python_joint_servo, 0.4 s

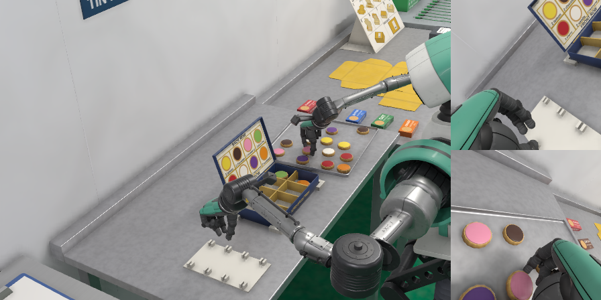R joints 89 55 -97 102 -135 78 -85, 559 -285 19, 0 0 -100, 77 -64 0, 25, tips 15 19 124, 15 75 125, 6 44 70, -10 40 62, -21 39 56. L joints 38 87 -28 111 88 -57 2, 486 359 130, 0 -1 -100, -93 36 -1, 14, tips 15 -32 124, 23 -62 126, 7 -61 125, -10 -40 66, -21 -39 59. Torso joints 255. Base. Camera -230 1365 1089, 49 -71 -50, -84 -53 -7
right.servo_j([1.557, 0.968, -1.700, 1.774, -2.351, 1.369, -1.476])
right.gripper.move(0.025)
right.move_thumb(0.015, 0.019, 0.124)
right.move_index(0.015, 0.075, 0.125)
right.move_middle(0.006, 0.044, 0.070)
right.move_ring(-0.010, 0.040, 0.062)
right.move_little(-0.021, 0.039, 0.056)
left.servo_j([0.658, 1.519, -0.490, 1.945, 1.532, -0.988, 0.040])
left.gripper.move(0.014)
left.move_thumb(0.015, -0.032, 0.124)
left.move_index(0.023, -0.062, 0.126)
left.move_middle(0.007, -0.061, 0.125)
left.move_ring(-0.010, -0.040, 0.066)
left.move_little(-0.021, -0.039, 0.059)
torso.move(0.255)
base.move(0.000, 0.000, 0.000)

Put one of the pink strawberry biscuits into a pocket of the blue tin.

right.servo_j([1.594, 0.942, -1.671, 1.808, -2.314, 1.447, -1.472])
right.gripper.move(0.010)
right.move_thumb(0.015, 0.025, 0.124)
right.move_index(0.016, 0.068, 0.125)
right.move_middle(0.006, 0.044, 0.067)
right.move_ring(-0.010, 0.041, 0.060)
right.move_little(-0.021, 0.040, 0.054)
left.servo_j([0.658, 1.518, -0.490, 1.943, 1.533, -0.988, 0.038])
left.move_index(0.023, -0.061, 0.126)
left.move_middle(0.007, -0.062, 0.125)
